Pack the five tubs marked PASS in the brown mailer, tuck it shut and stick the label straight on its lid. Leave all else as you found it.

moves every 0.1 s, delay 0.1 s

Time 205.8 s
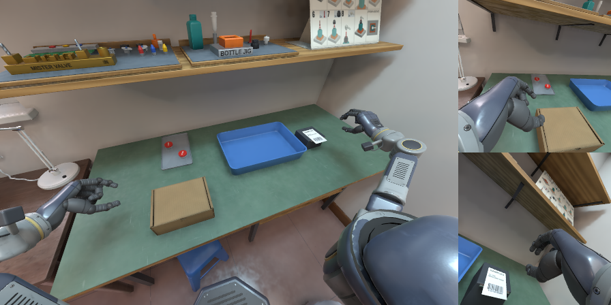C544 R627598397485562577488422561028t515525624i524568625m506569625r490540567l479539559e594610284 L418597306558568545548517414027t515482624i515424625m506457574r490460566l479461560e430634235 E484544

hold
hold
hold
hold
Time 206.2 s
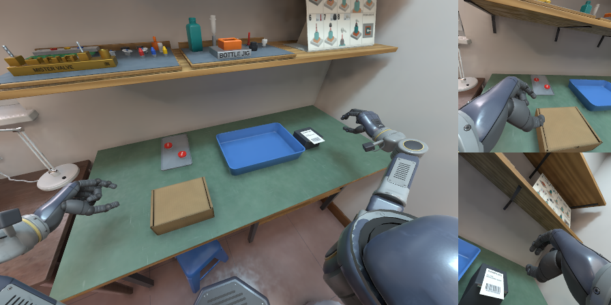C544 R627596398485561577488421560028t515525624i524568625m506569625r490540567l479539559e594610289 L417596307558567546548518414027t515482624i515424625m506457574r490460566l479461560e430635239 E484544

hold
hold
hold
hold
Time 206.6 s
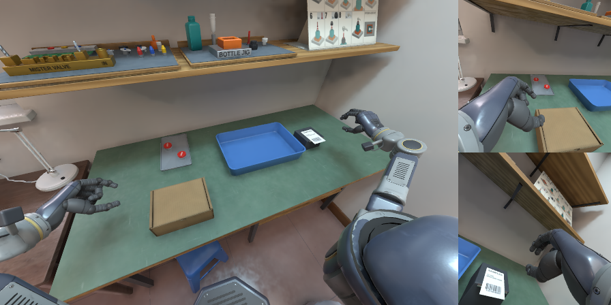C544 R627597398485562577488421561028t515525624i524568625m506569625r490540567l479539559e594610287 L418597307558567546548517414027t515482624i515424625m506457574r490460566l479461560e430635237 E484544

hold
R499503500e500503501 L500504500e500504500
R499509499e500510501 L499510499e500510500
R499516498e500517500 L499517498e500517500
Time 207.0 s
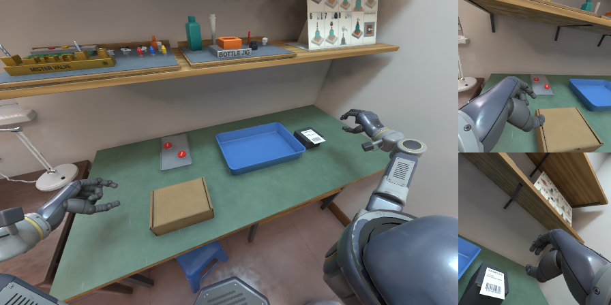C544 R627597398485562577488421561028t515525624i524568625m506569625r490540567l479539559e594611287 L418597307558567546548517414027t515482624i515424625m506457574r490460566l479461560e430636237 E484544

R499521498e499521500 L499522498e502521499
R500524499e499522501 L499525499e504522497
R500523499e499521501 L499523499e503521498
R499519499e500520500 L500520499e501520500
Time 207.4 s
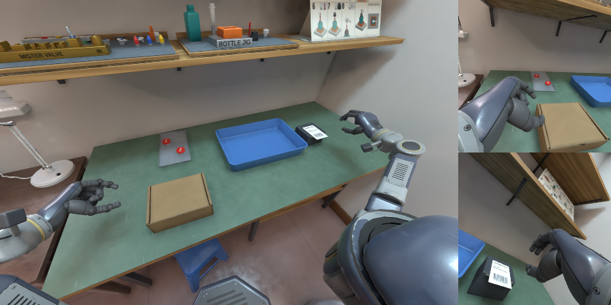C544 R627598398485562577488421561028t515525624i524568625m506569625r490540567l479539559e594610287 L417598307558567546548517414027t515482624i515424625m506457574r490460566l479461560e431635237 E484544

R499517499e500519500 L500519499e499520501
R500518499e500520500 L499520499e499520500
R500518499e500520500 L499519499e498520501
R499518499e500520500 L499519499e499520501
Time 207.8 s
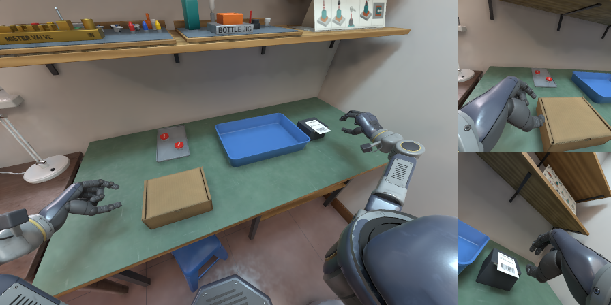C544 R627599398485562577488421561028t515525624i524568625m506569625r490540567l479539559e594612288 L417598307558567546548517414027t515482624i515424625m506457574r490460566l479461560e431636236 E484544

R499518498e500520500 L499519498e500520501
R499518498e500520500 L499519498e499520501
R500514499e501519501 L500515499e495519503
R500508499e502513501 L500508499e494513504
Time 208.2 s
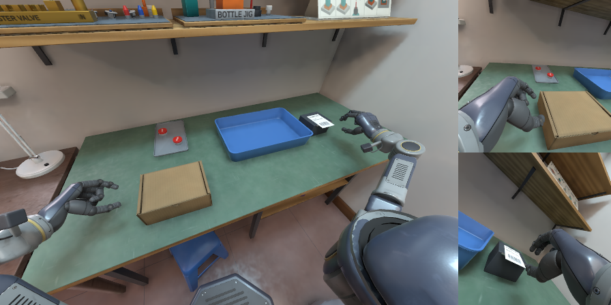C544 R627598398485562577488421561028t515525624i524568625m506569625r490540567l479539559e594611288 L417598307558567546548517414027t515482624i515424625m506457574r490460566l479461560e431636237 E484544

R499501499
hold
hold
L499501499
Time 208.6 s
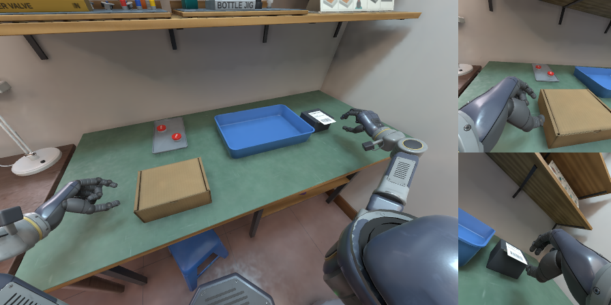C544 R627596398485562577488421561028t515525624i524568625m506569625r490540567l479539559e594610288 L418596307558567546548518414027t515482624i515424625m506457574r490460566l479461560e430635238 E484544

hold
R497505504
R494515513
R494518516
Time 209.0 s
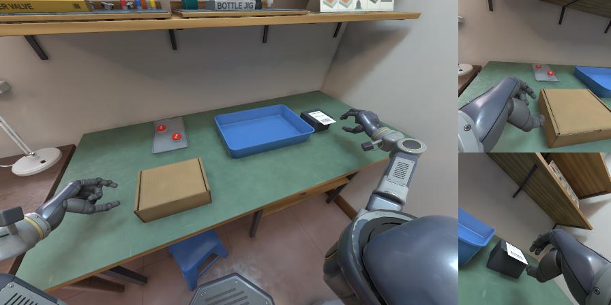C544 R627598399485562577488421561028t515525624i524568625m506569625r490540567l479539559e594610288 L417596307558567546548517414027t515482624i515424625m506457574r490460566l479461560e430635238 E484544

R496510510
R498502503
R499499500
hold
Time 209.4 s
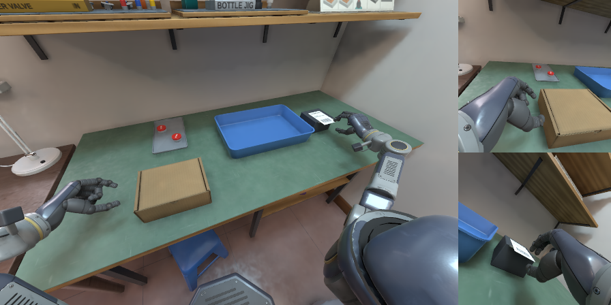C544 R625603404485562577488421561028t515525624i524568625m506569625r490540567l479539559e592609291 L417596307558567546548517414027t515482624i515424625m506457574r490460566l479461560e430635238 E484544

hold
R496503508t500502500i500498500m500498500
R493505516m500499500r500500499
R492504517i500497500m500497500
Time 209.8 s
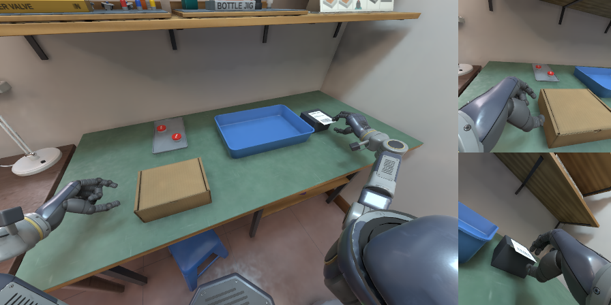C544 R624605408485562577488421561026t515526624i524567625m506567625r490540567l479539559e591608294 L417596307558567546548517414027t515482624i515424625m506457574r490460566l479461560e430635238 E484544

R494502514t500503500i500496500m500496500
R495500511
R496498509t500499500i500499500m500501500
R496499505t500503499i500498499m500499499r500500499
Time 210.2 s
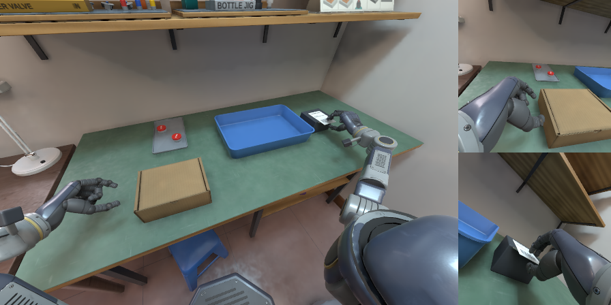C544 R621605413485562577488421561020t515529624i524564625m506564625r490540566l479539559e590605298 L417596307558567546548517414027t515482624i515424625m506457574r490460566l479461560e430635238 E484544

Rt500501500i500499500m500499500r499500500
hold
Rt500503500i500498500m500498500r500501498l500500498
Rt500503501i500495500m500496501r500500501l500500501
Rr500500501l500500501
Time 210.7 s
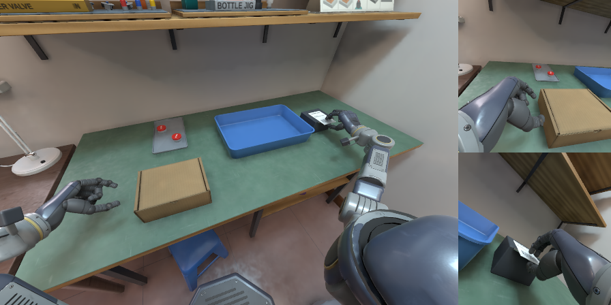C544 R621605414485562577488421561015t516532624i524561625m506562625r490540565l479539558e590605298 L417596307558567546548517414027t515482624i515424625m506457574r490460566l479461560e430635238 E484544

Rt499503500i500496500m500496500l500500501
Rt499504500i500495500m500494500
Rt500505500i500495500m500494500
Rt500504500i500495500m500495500
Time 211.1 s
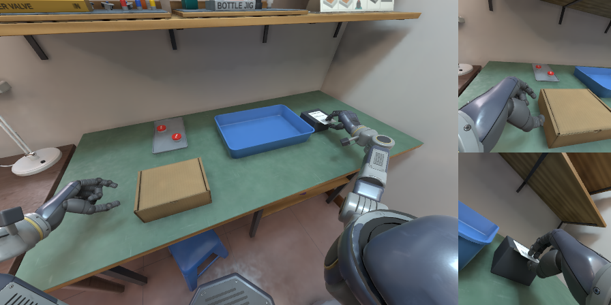C544 R621605414485562577488421561005t515535624i524555626m506556626r490540566l478539560e590605298 L417596307558567546548517414027t515482624i515424625m506457574r490460566l479461560e430635238 E484544

Rt500505500i500495500m500494500
Rt500506500i500499500m500499500
Rt500503499i500498499m500498499
Rt501507497i499496498m500496497r500500499l500500499
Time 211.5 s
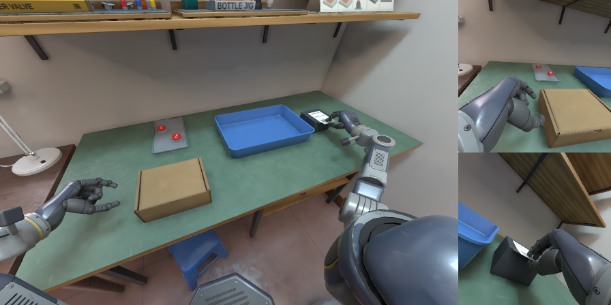C544 R621605414485562577488421560003t515537625i524554626m506555627r490540566l478539560e590606298 L418596307558567546548517414027t515482624i515424625m506457574r490460566l479461560e430635238 E484544

Rt501509496i498494497m499493496r500500497l501500497
Ri498494498
Rr500500497
Rt501507498m500494497r500500497l501500497
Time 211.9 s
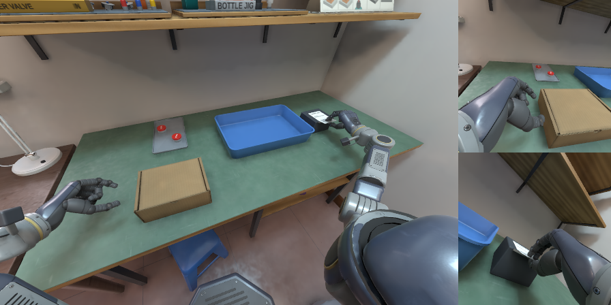C544 R621605414485561578488421560000t514539624i524553626m506554626r490540563l479539557e590605298 L418597307558567546548517414027t515482624i515424625m506457574r490460566l479461560e430635238 E484544

hold
Rr500500497
R500499498r500501497l500500498
R502493493
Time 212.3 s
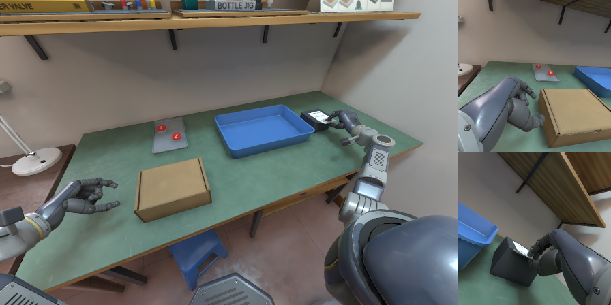C544 R621605414485561578488421560000t515539624i524553626m507554626r490540560l479539554e590605298 L418597307558567546548517414027t515482624i515424625m506457574r490460566l479461560e430635238 E484544

R504485487
R507477481r500501498l500501498
R506471480
R506466480e513496489
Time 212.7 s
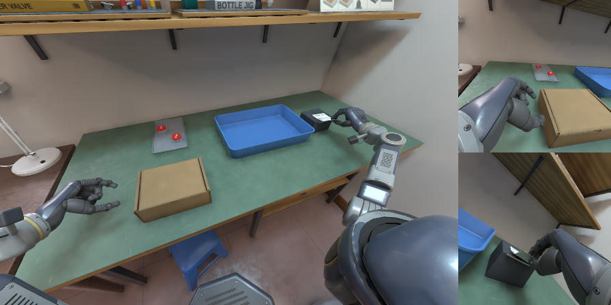C544 R623598409485562577488421560000t515540623i523551625m506552625r490541558l479540552e592606295 L418596307558567546548517414027t515482624i515424625m506457574r490460566l479461560e430635238 E484544

R507462479r500501499l500501499e515493489
R507462479e513492491
R506465480e511492493
R504477487r499501499l500501500e508493496
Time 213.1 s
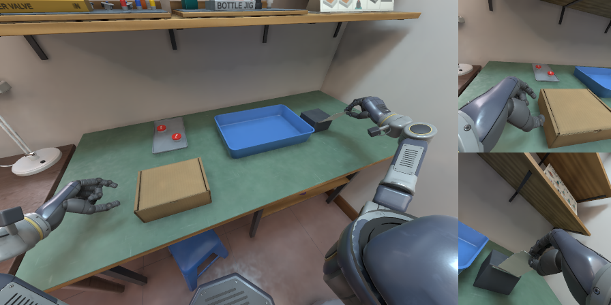C544 R627580399485562577488421561000t515540623i523551625m506552625r490542557l478541551e599603290 L417596307558567546548517414027t515482624i515424625m506457574r490460566l479461560e430635238 E484544

R501489494
hold
hold
hold
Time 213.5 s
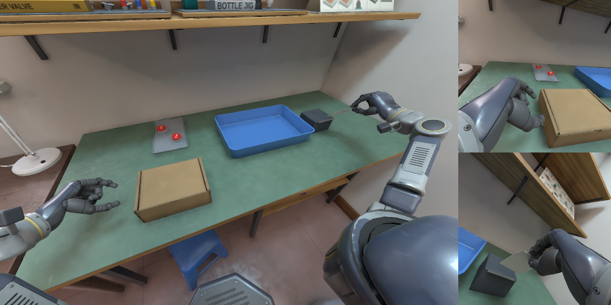C544 R627578398485562577488421561000t515540623i523551625m506552625r489543556l478542551e600602289 L417597307558567546548517414027t515482624i515424625m506457574r490460566l479461560e430635238 E484544

hold
R500497499 L499498499
R500492499e500493501 L499493499e500493500
R499485499e499486501 L500486499e501486499
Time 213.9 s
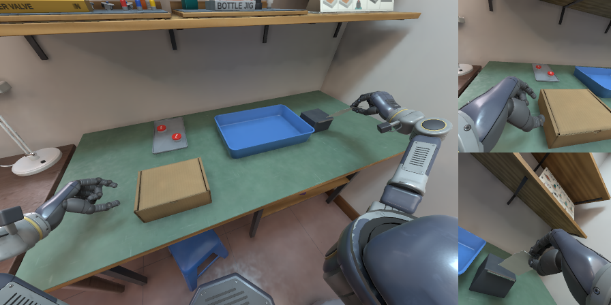C544 R628577398485562577488421561000t515540623i523551625m506552625r489543556l478542551e600602289 L417596307558567546548517414027t515482624i515424625m506457574r490460566l479461560e429635238 E484544

R499479498e500481501 L500480498e500481500
R499475498e501478501 L499475498e496479504
R499474499e501477501 L499475499e496478504
R499476499e501478501 L499477499e498479502
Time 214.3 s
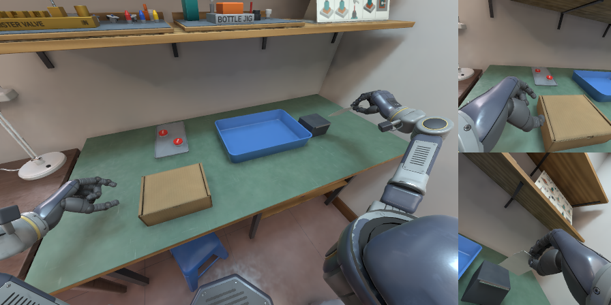C544 R627576398485562577488421561000t515540623i523551625m506552625r489543556l478542551e600602290 L417595307558567546548518414027t515482624i515424625m506457574r490460566l479461560e428634239 E484544

R500478499e500479500 L500480499e500480500
R500480498m500497499e500480500 L500481499e501480499
R499480498e499481500 L499481499e501480499
R499479499e499480501 L499480498e501480499
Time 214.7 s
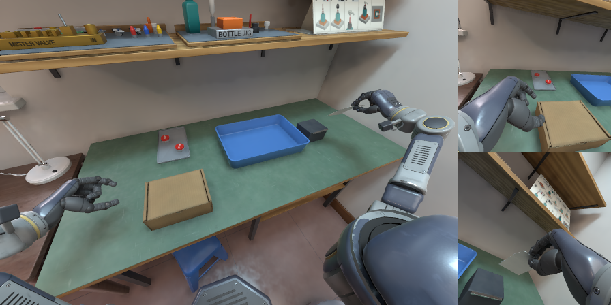C544 R628576398485562577488421561000t515540624i523551625m507552625r489543556l478542551e600602289 L418595307558567546548517414027t515482624i515424625m506457574r490460566l479461560e428634239 E484544

R499479499e500479501 L499480498e500480500
R499480499e500480500 L499481499e500480500
R499481498e500481500 L499482499e501481499
R499485498e498483500 L499485499e505482496
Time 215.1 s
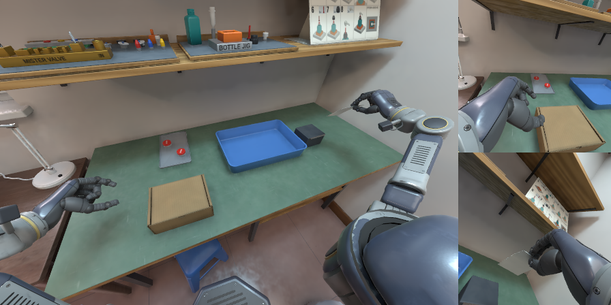C544 R627576398485562577488421561000t515540624i523551625m507552625r489543556l478542551e600602289 L417595307558567546548517414027t515482624i515424625m506457574r490460566l479461560e428634239 E484544

R500491499e498489500 L500492499e506489496
hold
R499499499
hold
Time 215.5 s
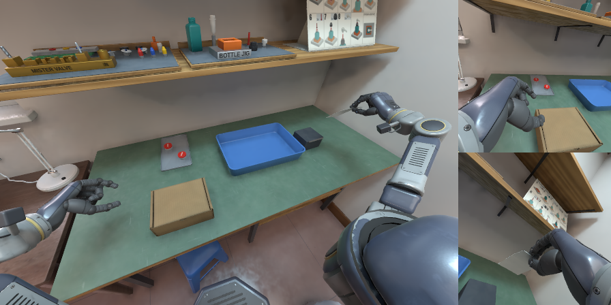C544 R628578398485562577488421561000t515540624i523551625m507552625r489543556l478542551e599602289 L418597307558567546548517414027t515482624i515424625m506457574r490460566l479461560e430635237 E484544

hold
L499499498
B497503501
B488510503
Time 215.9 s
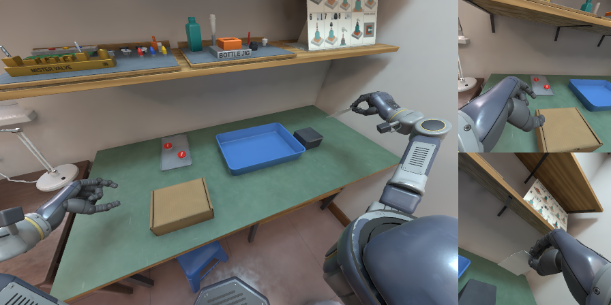C544 R627578398485562577488421561000t515540624i523551625m507552625r489543556l478542551e599602289 L417597307558567546548517414027t515482624i515424625m506457574r490460566l479461560e430635237 E484544

B477520505
R497495493501500500500 B468529507
B461535508
B458538509
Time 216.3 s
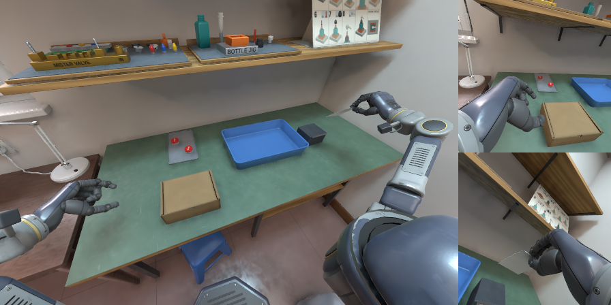C544 R627578397485561577488421560000t515540624i523551625m507552625r489543556l478542551e599603288 L417596306558567546548518414027t515482624i515424625m506457574r490460566l479461560e430635237 E484544

B459537509
B464532508
B472525506
B481517504
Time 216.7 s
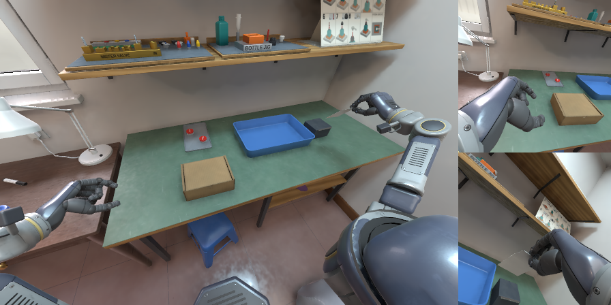C544 R628577398485561578488421560000t515540624i523551625m507552625r489543556l478542551e600603291 L418597308558567546548518414027t515482624i515424625m506457574r490460566l479461560e431635239 E484544

hold
hold
hold
hold
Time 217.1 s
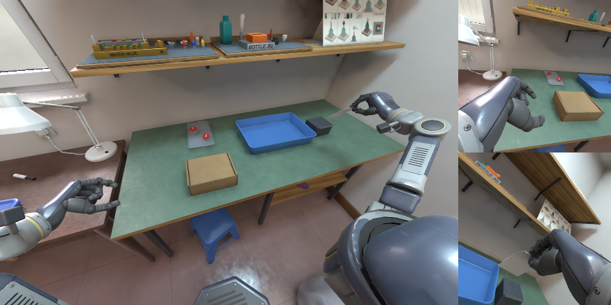C544 R627578398485562577488421561000t515540624i523551625m507552625r489543556l478542551e599602289 L417597307558567546548517414027t515482624i515424625m506457574r490460566l479461560e430635237 E484544

hold
hold
hold
hold
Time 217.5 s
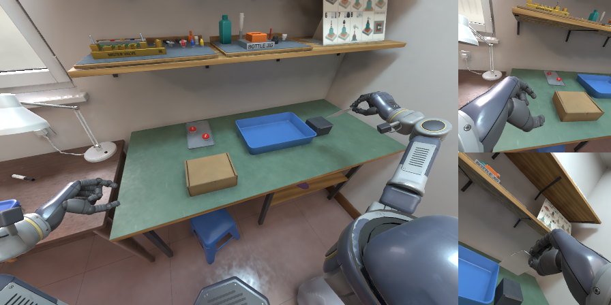C544 R628578398485561578488421560000t515540624i523551625m507552625r489543556l478542551e600603290 L417596307558567546548518414027t515482624i515424625m506457574r490460566l479461560e430635238 E484544

hold
hold
R475503493 L506506522500501501500
R450508487 L513513546500502501500
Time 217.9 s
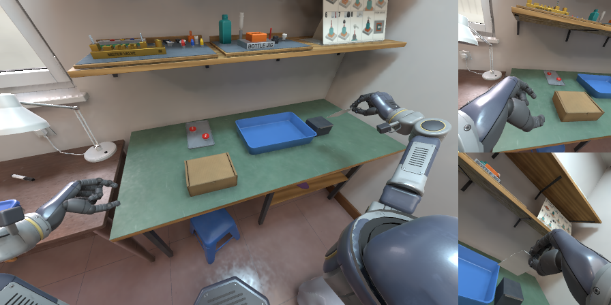C544 R623579397485562577488421560000t515540624i523551625m507552625r489543556l478542551e597606288 L418598311558567546547518414027t515482624i515424625m506457574r490460566l479461560e430635238 E484544

R441510486501500499500 L516516556499503501500
R442509487e476531482 L516516556499502502500
R443510486e476527483 L517515556500502502500
R443509485501500499500e474525484 L517515555500502502500
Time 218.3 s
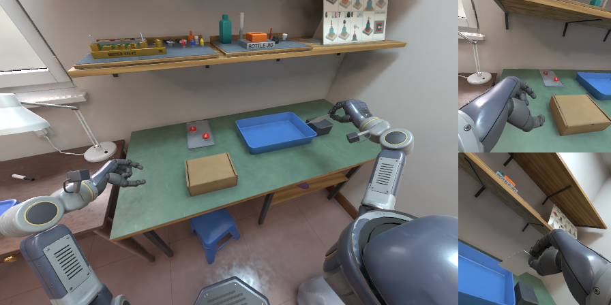C544 R598584391486561578488421560000t515540624i523551625m507552625r489543556l478542551e587620280 L426605336559569541543517411027t515482624i515424625m506457574r490460566l479461560e429633245 E484544

R442509486 L517515555500502502500
R442510487 L516515555500502502500
R443510487 L513517554500503503500
R444510486501500499500 L510517549500504503500
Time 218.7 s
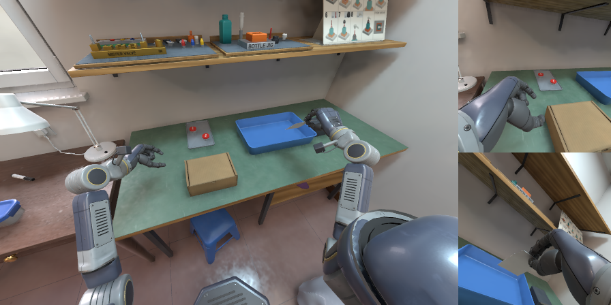C544 R573588385487561579487420559000t515540624i523551625m507552625r489543556l478542551e573630273 L433612361558572538538517409027t515482624i515424625m506457574r490460566l479461560e426628257 E484544

R444509486 L506510529500502502500
R443509486 L502502509
R443510486
R444510486501500499500
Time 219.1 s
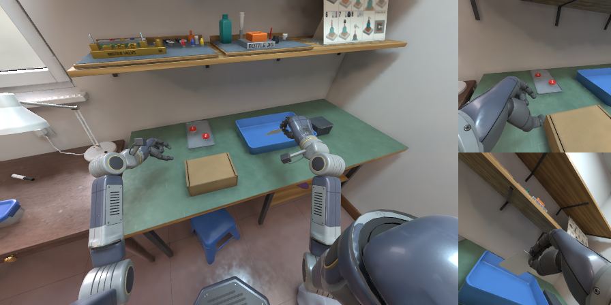C544 R547593379488560579487420558000t515540624i523551625m507552625r489543556l478542551e559635266 L435615368558573536536517408027t515482624i515424625m506457574r490460566l479461560e425626261 E484544

R444510487
R444511487
R444511487501500499500
R445510487
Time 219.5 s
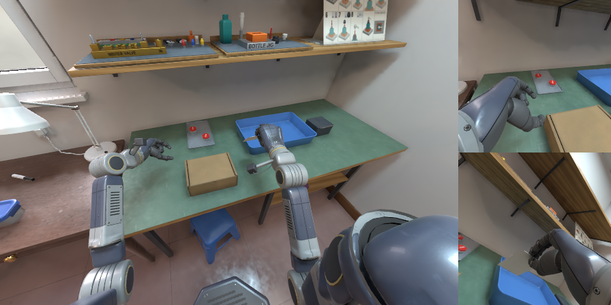C544 R525597374488559580486420558000t515540624i523551625m507552625r489543556l478542551e552637260 L434615368558573536536518408027t515482624i515424625m506457574r490460566l479461560e425626261 E484544

R445511487
R444511487
R445510487501500499500
R445509487e501497523
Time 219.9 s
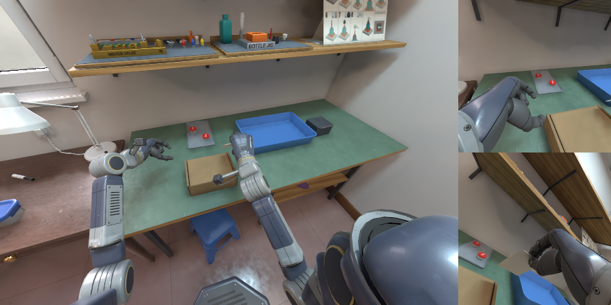C544 R497603368489559580485419557000t515540624i523551625m507552625r489543556l478542551e550637261 L434615368558573536536518408027t515482624i515424625m506457574r490460566l479461560e425626261 E484544

R447508487501500499500e499496530
R454507487502501499500e495496530
R471503490e494497520
R489500495
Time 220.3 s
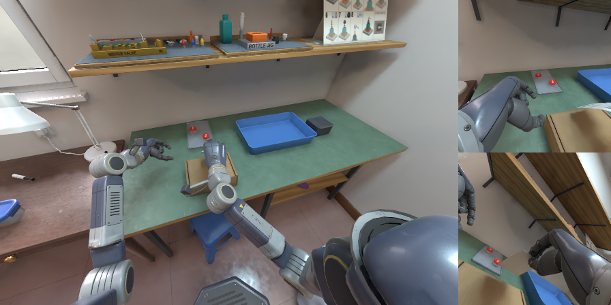C544 R478606363491557582484418555000t515540624i523551625m507552625r489543556l478542551e548635272 L435615368558573536536517408027t515482624i515424625m506457574r490460566l479461560e426626261 E484544

hold
hold
hold
hold
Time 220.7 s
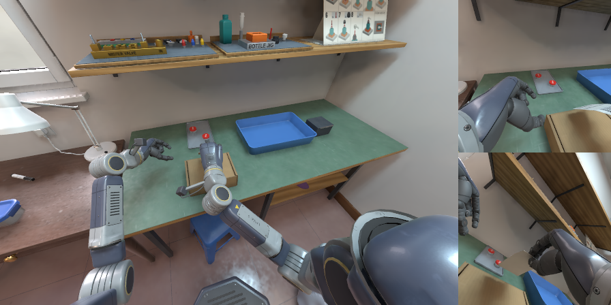C544 R477606362490557582484418555000t515540624i523551625m507552625r489543556l478542551e548635272 L435615368558573536536518408027t515482624i515424625m506457574r490460566l479461560e426626261 E484544

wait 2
L501499499
R502499499
Rt501504499i500497499 L501499499
hold
L501499499
